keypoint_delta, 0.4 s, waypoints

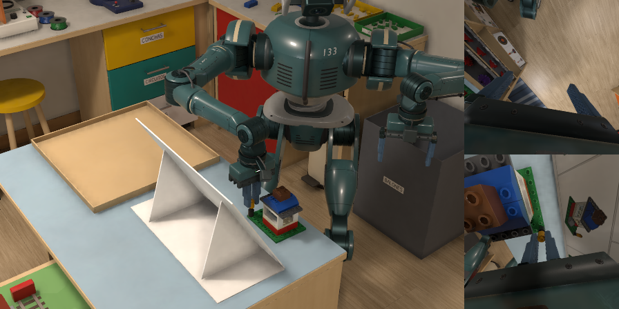R 46 1024 1324, 0 100 0, -83 -1 -56, 14. L 445 948 1403, 0 100 0, 98 0 -18, 110. Base. Camera 1079, 0 55 83, 100 0 0

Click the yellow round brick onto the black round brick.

R500503498489501493512501509 L500500500 B500500500
